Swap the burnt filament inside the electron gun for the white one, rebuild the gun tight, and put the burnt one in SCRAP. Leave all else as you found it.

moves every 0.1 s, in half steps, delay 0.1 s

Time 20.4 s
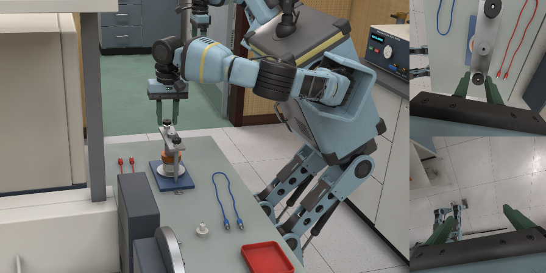C525 R497628752500600501470499595110e552585805 L479645583500600500401500487033e549597551

L500500500498620499500
L500500500498618499500
L500500500500618500500
L500500500500620500500e501504498
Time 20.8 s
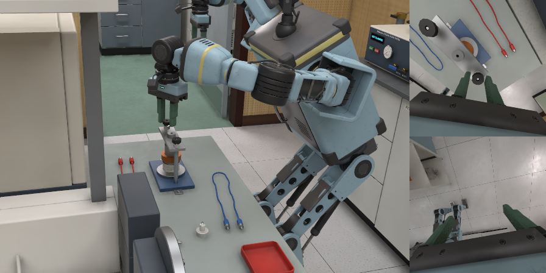C525 R497628752500600501470499595110e552585805 L479645583500600500428500569033e548600551

L500500500500620500500
L500500500500620500500
L500500500498610499483
L500500500498568499500
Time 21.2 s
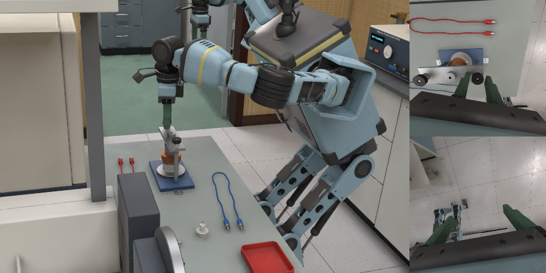C525 R497628752500600501470499595110e552585805 L479645583500600500508500600033e548602551

L500500500500524500500
hold
hold
hold
L500502500500500500490
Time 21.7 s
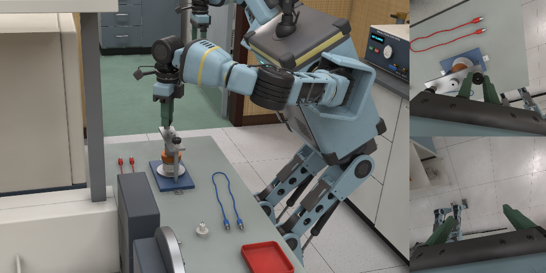C525 R497628752500600501470499595110e552585805 L478645583500600500527500596023e547602551

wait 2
L499502502500450500500e502492501
L499502502500402500500
L500500500500384500500
L500502500500382500500
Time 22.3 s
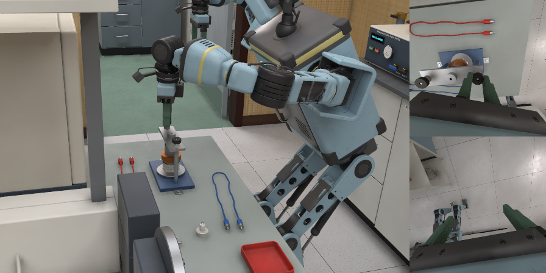C525 R497628752500600501470499595110e552585805 L478645583500600500492500600023e548601551

L500500500502382501500e504486500
L500500500502380501500
L500500500502380501500
L500500500502382501500
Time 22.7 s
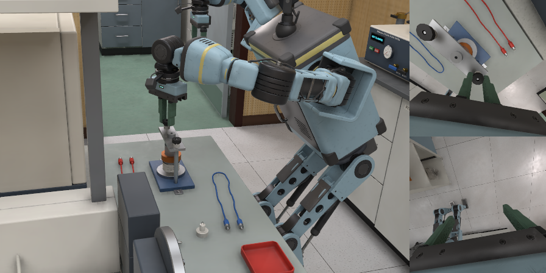C525 R497628752500600501470499595110e552585805 L478645583500600500418500557023e548599551

L500500500502382501500
L500500500502382501500e503484502
L502500501500382500500
L502500501500380500500
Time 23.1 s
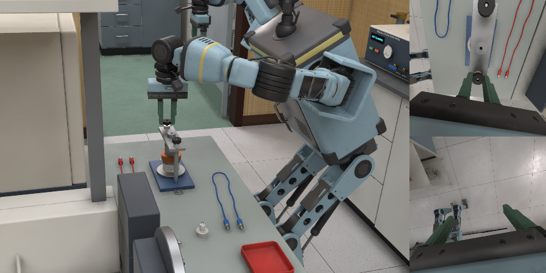C525 R497628752500600501470499595110e552585805 L478645583500600500404500473023e548597552

L502500501500380500500
L502500501500382500500
L502500501500382500500e505484503
L502500501500382500500
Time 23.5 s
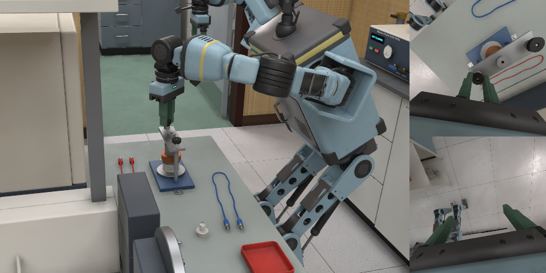C525 R497628752500600501470499595110e552585805 L478645583500600500461500408023e549595552

L502500501500380500500
L502500501500382500500
L501500503500382500500e504484505
L501500503500382500500
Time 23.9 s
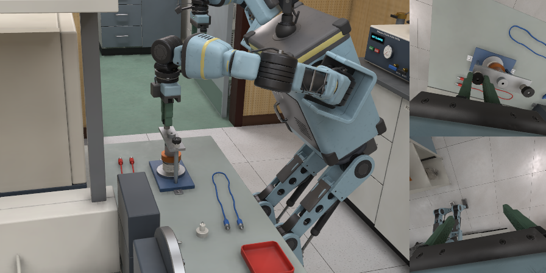C525 R497628752500600501470499595110e552585805 L478645583500600500546500411023e549592553

L501500503500382500500
L501500503500382500500
L501500503500382500500e505480507
L501500503500380500500
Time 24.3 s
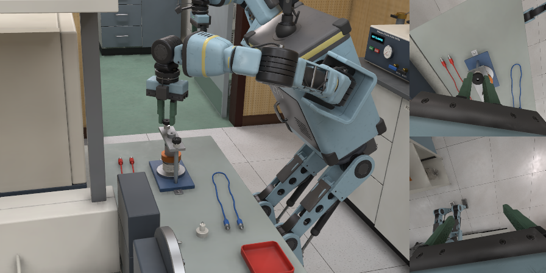C525 R497628752500600501470499595110e552585805 L478645583500600500598500479023e550589554

L501500503500380500500
L501500503502388501510
L501500503502430501500
L501500503500482500500
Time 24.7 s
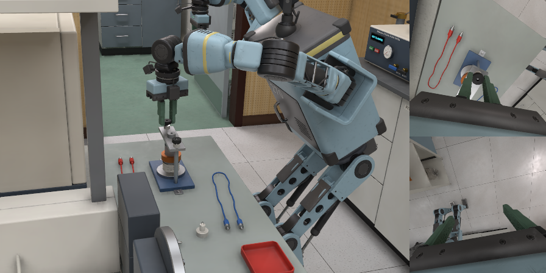C525 R497628752500600501470499595110e552585805 L479645583500600500579500562025e550585556

L499500502500544500500e497502501
L500500500500592500500
L501500498500612500500
L499502497498616499500
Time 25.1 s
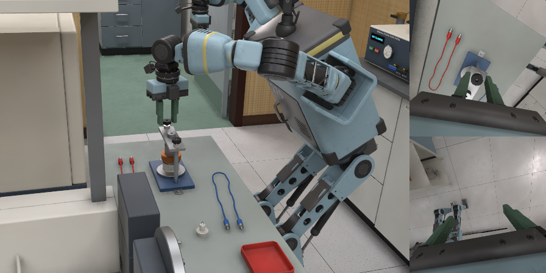C525 R497628752500600501470499595110e552585805 L479645583500600500591500542033e550586555

L498500499499616502500
L500500500500618500500e499512495
L500500500500618500500
L500500500500616500500
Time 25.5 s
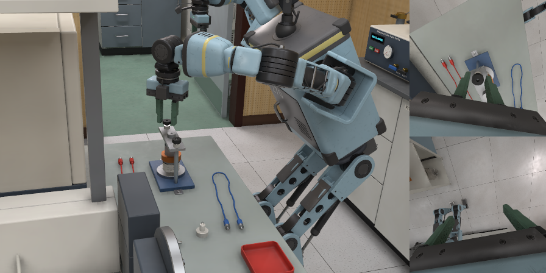C525 R497628752500600501470499595110e552585805 L479645583500600500590500457033e550590554

L500502500500618500500
L500500500500618500500e499510497
L500500500499616502500
L500500500499618502500
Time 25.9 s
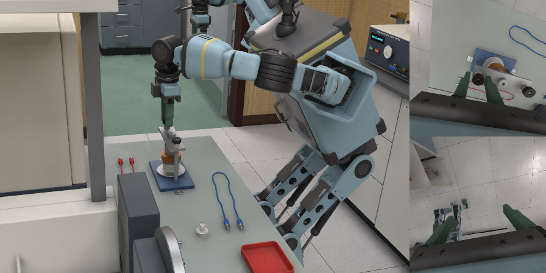C525 R497628752500600501470499595110e552586805 L478645583500600500525500403033e549593553

L500500500500618500500
L501500498498616499500
L500500500498616499500e497504501
L500500500500618500500
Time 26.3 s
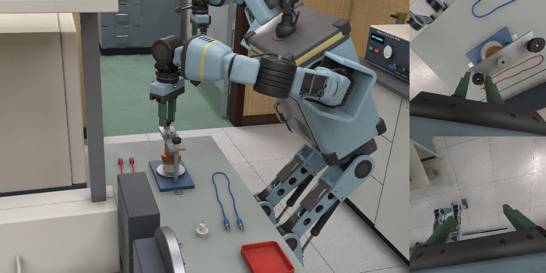C525 R497628752500600501470499595110e552586805 L479645583500600500442500419033e549596552

L500500500500618500500
L501502498500616500500
L500500500500618500500
L500500500500616500500e498506499
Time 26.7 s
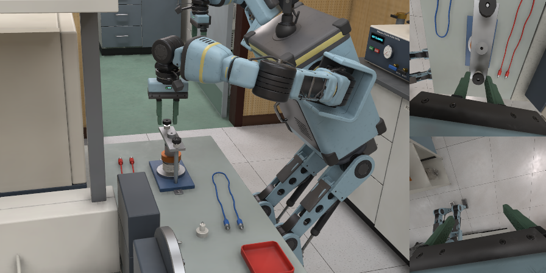C525 R497628752500600501470499595110e552586805 L479645583500600500400500493033e548598551

L499500502498616499500
L499500502500618500500
L500500500500618500500
L501500498500608500483
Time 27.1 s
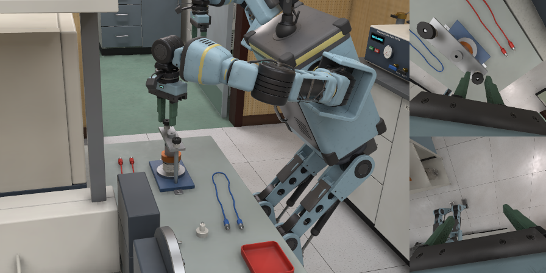C525 R497628752500600501470499595110e552585805 L478645583500600500431500572033e548600551

L500500500500568500500e499496502
hold
hold
hold
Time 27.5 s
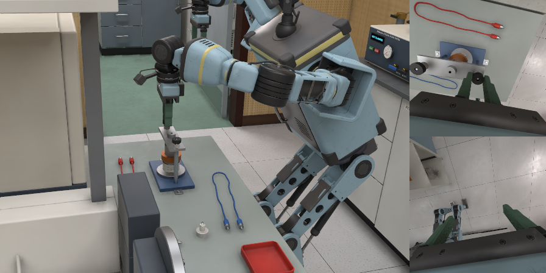C525 R497628752500600501470499595110e552586805 L479645583500600500476500597024e548600551

hold
L500500500500450500500
L499500502500402500500
L500500500500384500500
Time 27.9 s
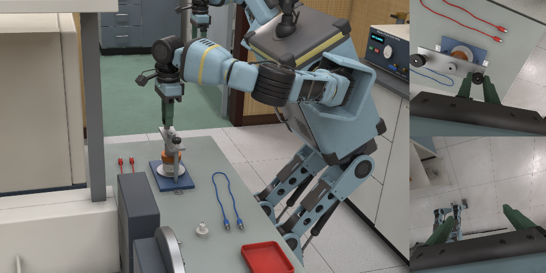C525 R497628752500600501470499595110e552586805 L479645583500600500453500588024e548600551

L500500500500382500500
L500500500500384500500
L500500500500382500500e503486502
L500500500500382500500
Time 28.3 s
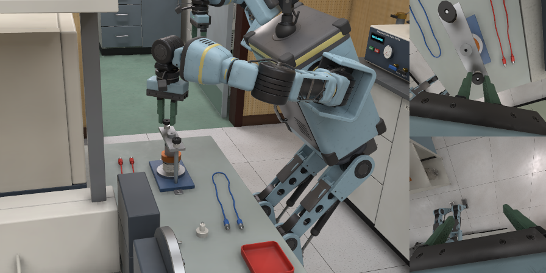C525 R497628752500600501470499595110e552586805 L478645583500600500402500521024e548599551

L500500500500382500500
L500500500502384501500
L503500499502384501500e504486500
L503500499500384500500
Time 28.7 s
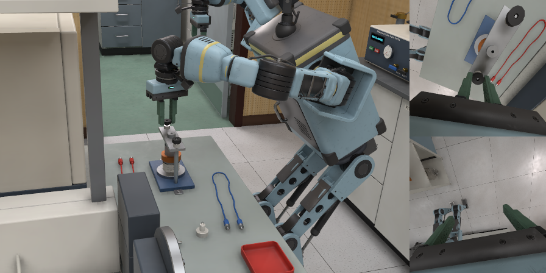C525 R497628752500600501470499595110e552585805 L478645583500600500421500438024e548597552

L502500501500384500500
L502500501500382500500
L502500501500384500500e501484505
L503500502500382500500
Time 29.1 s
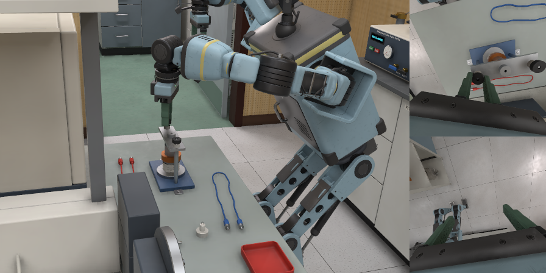C525 R497628752500600501470499595110e552585805 L478645583500600500497500400024e549594552

L503500502500382500500
L503500502502384501500
L502500504502384501500e504482505
L502500504503384499500
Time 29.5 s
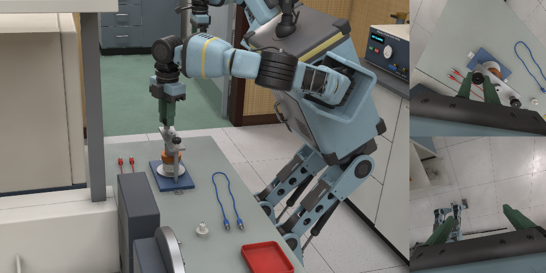C525 R497628752500600501470499595110e552586805 L478645583500600500575500434024e550591553

L502500504503384499500
L501500505502382501500
L501500505502384501500e502480508
L500500504502384501500
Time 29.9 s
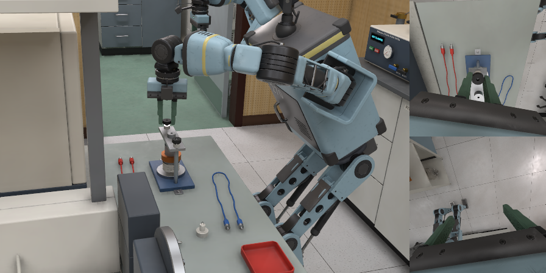C525 R497628752500600501470499595110e552585805 L478645583500600499599500515024e550588554

L500500504502392501510
L500500504502430501508
L501500503500482500500
L500500500500544500500
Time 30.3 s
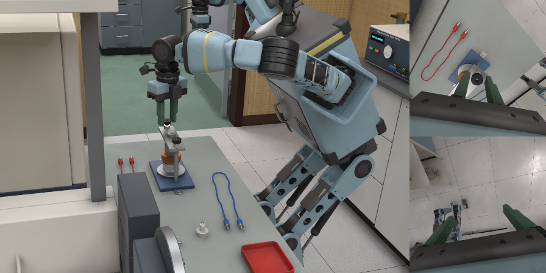C525 R497628752500600501470499595110e552585805 L479645583500600500571500570032e550585556

L500500500500592500500
L498500499500612500500e502514492
L500500500500616500500
L500500500500616500500
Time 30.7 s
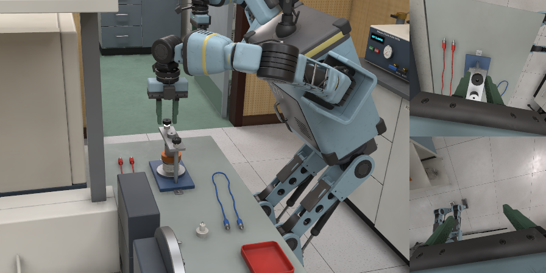C525 R497628752500600501470499595110e552585805 L478645583500600500599500511032e550587555

L500500500500618500500
L501500498500618500500e499512495
L500500500500616500500
L500500500499616502500
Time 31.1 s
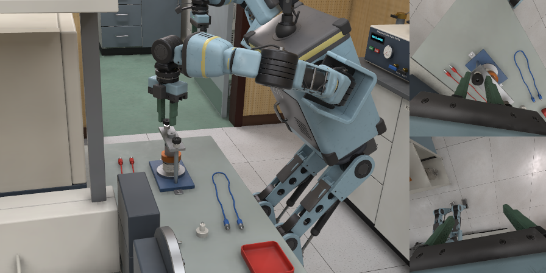C525 R497628752500600501470499595110e552585805 L479645583500600500572500431032e550590553

L500502500500618500500
L500500500500618500500
L500500500500616500500e498506499
L500500500500616500500
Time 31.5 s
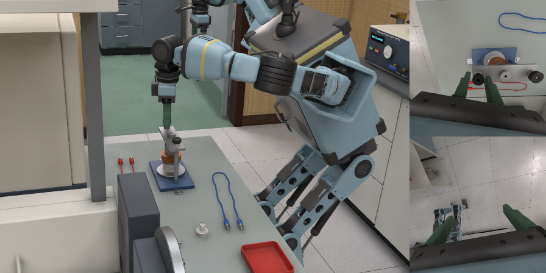C525 R497628752500600501470499595110e552585805 L479645583500600500493500400032e549594552

L500500500500618500500
L498500499499618502500
L500500500499616502500
L500500500498618499500e501506498
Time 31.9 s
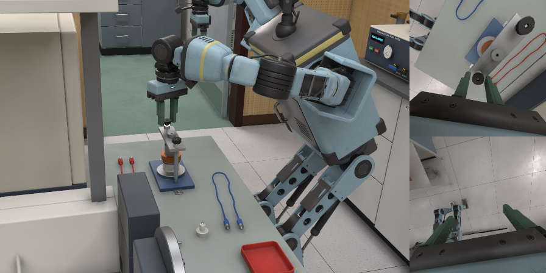C525 R497628752500600501470499595110e552586805 L478645583500600500419500441032e549596552

L500500500498618499500
L500500500500618500500
L500502500500618500500
L500500500500618500500
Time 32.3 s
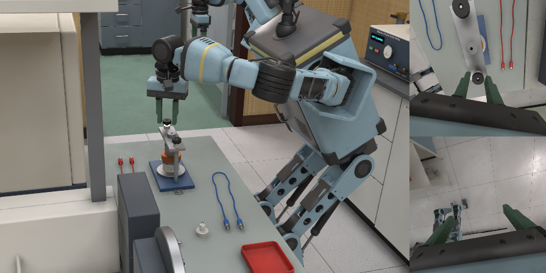C525 R497628752500600501470499595110e552585805 L479645583500600500403500525032e548598551

L500500500498618499500e496502502
L500500500498616499500
L500500500500608500484
L500500500500568500500
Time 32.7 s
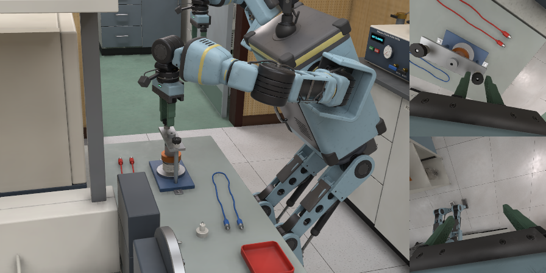C525 R497628752500600500470499595110e552586805 L478645583500600500456500590032e548600551

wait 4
L500500500500500500490
hold
hold
L500498500500450500500
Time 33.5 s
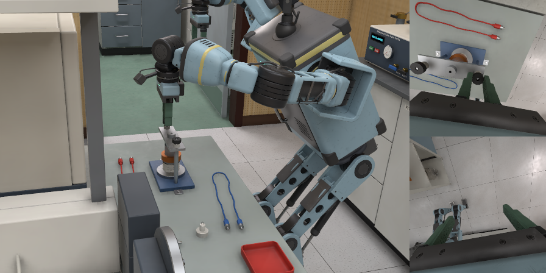C525 R497628752500600501470499595110e552586805 L479645583500600500475500597024e548601551

L499498502500402500500
L500496500500384500500e501488503
L500496500500382500500
L500496500500380500500e506484501
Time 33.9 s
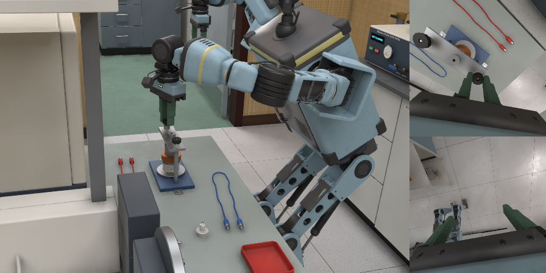C525 R497628752500600501470499595110e552586805 L479645583500600500427500568024e548600551

L500496500502382501500
L500496500502382501500
L500496500500382500500
L502496501500382500500e502484504
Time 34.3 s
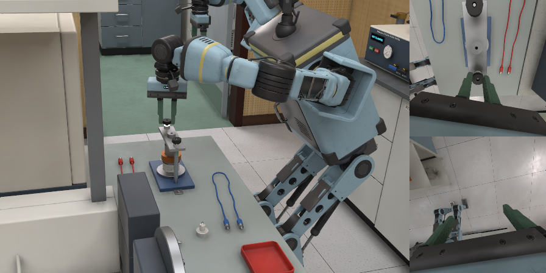C525 R497628752500600501470499595110e552586805 L478645583500600500401500486024e548598552

L502496501500384500500
L502496501500384500500
L502496501500382500500
L502496501500382500500e504480505
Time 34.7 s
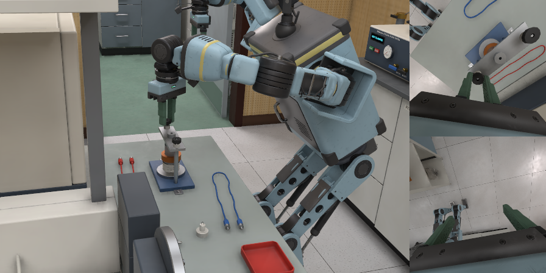C525 R497628752500600501470499595110e552586805 L478645583500600500447500415024e549595552

L502496501502382501500
L502496501502380501500
L502496501500380500500
L502496504500382500500
